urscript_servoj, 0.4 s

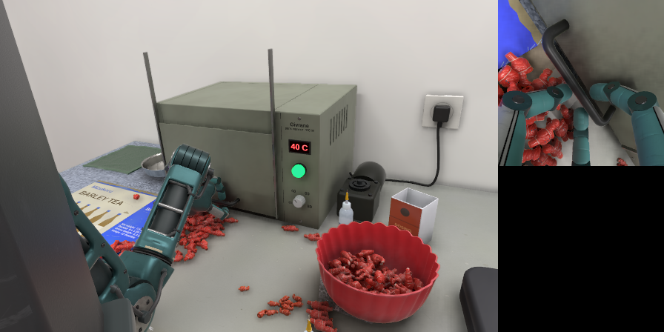R joints 43 12 112 30 -93 63, 474 -307 22, 48 -58 -66, -45 -81 38, 24, tips 0 -20 153, 18 10 153, -18 10 153. Torso joints 546. Camera -256 -140 441, 87 -30 -40, -36 -93 -7
servoj([0.7441, 0.2048, 1.9633, 0.5294, -1.6298, 1.0962])
rq_move(213)
set_thumb([0.000, -0.020, 0.153])
set_index([0.018, 0.010, 0.153])
set_middle([-0.018, 0.010, 0.153])
set_torso([0.546])

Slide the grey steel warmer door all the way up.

servoj([0.7442, 0.2035, 1.9550, 0.5291, -1.6118, 1.0856])
rq_move(241)
set_thumb([0.000, -0.012, 0.153])
set_index([0.010, 0.006, 0.153])
set_middle([-0.010, 0.006, 0.153])
